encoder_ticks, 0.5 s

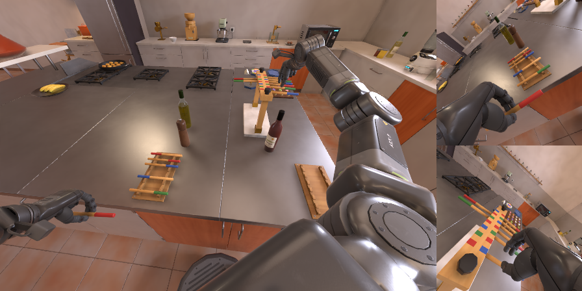R joints 88 66 -65 55 57 -64 24, 562 -669 312, 16 -11 -98, 79 -58 19, 18, tips 15 30 124, 23 64 126, 6 64 125, -10 41 61, -22 40 55. L joints 98 73 -111 126 64 -44 33, 401 238 141, 0 0 -100, -86 50 -1, 7, tips 15 -36 124, 24 -58 125, 7 -58 125, -10 -43 55, -22 -42 51. Torso joints 391. Base. Head -28 45. Camera 62 -40 605, 62 -33 -71, -47 -88 0
3044,2794,1314,2675,2693,1325,2326,18,15,30,124,23,64,126,6,64,125,-10,41,61,-22,40,55,3168,2875,781,3481,2780,1542,2426,7,15,-36,124,24,-58,125,7,-58,125,-10,-43,55,-22,-42,51,391,0,0,2048,1727,2560

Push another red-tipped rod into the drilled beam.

3140,2732,1301,2843,2627,1121,2480,19,15,30,124,23,63,126,6,64,125,-10,40,66,-21,39,59,3168,2874,781,3479,2782,1541,2424,0,16,-48,120,23,-52,123,5,-53,123,-10,-42,56,-21,-42,51,392,0,0,2048,1729,2560
